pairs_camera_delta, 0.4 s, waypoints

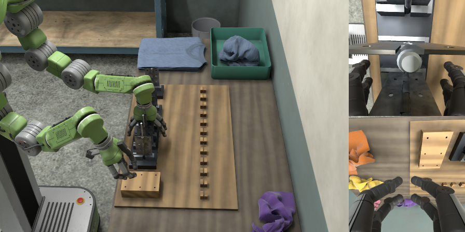R -151 188 1486, 44 67 60, 4 -68 73, 14, tips 18 -15 146, 18 15 147, -18 15 147, -18 -15 146. L -114 62 1852, 3 69 72, 100 1 -5, 126, tips 19 74 146, 18 -74 147, -18 -74 146, -18 74 147. Base. Camera 1369, -2 -74 -68

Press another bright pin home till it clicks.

R: position x=+2 y=+0 z=+0 rotation rx=+0.0 ry=-0.1 rz=+0.1 grip=+1 index index_x=+0 index_y=+1 index_z=+0 middle middle_x=+0 middle_y=+0 middle_z=+0 ring ring_x=+0 ring_y=-1 ring_z=+0 | L: position x=-2 y=-45 z=-57 rotation rx=+0.5 ry=-0.3 rz=+0.4 thumb thumb_x=+0 thumb_y=+0 thumb_z=+0 index index_x=+0 index_y=+1 index_z=+0 middle middle_x=+0 middle_y=+0 middle_z=+0 ring ring_x=+0 ring_y=+0 ring_z=+0 | base forward=+0 left=+0 turn_left=+0.0
